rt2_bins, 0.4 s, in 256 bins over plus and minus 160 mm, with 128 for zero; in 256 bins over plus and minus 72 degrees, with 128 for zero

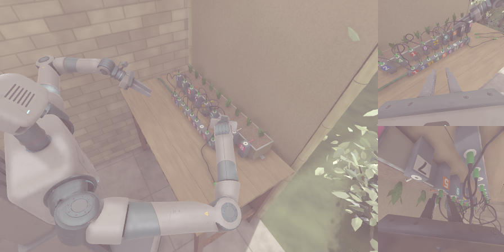R 823 -45 132, 64 56 -52, -66 75 0, 30. L 553 321 215, 61 -42 -67, -57 -82 1, 30. Base. Camera 219 -554 885, 40 56 -73, 81 -59 -1

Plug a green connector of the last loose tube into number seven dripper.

0 83 72 150 122 135 128 195 128 128 128 128 128 128 195 128 128 128
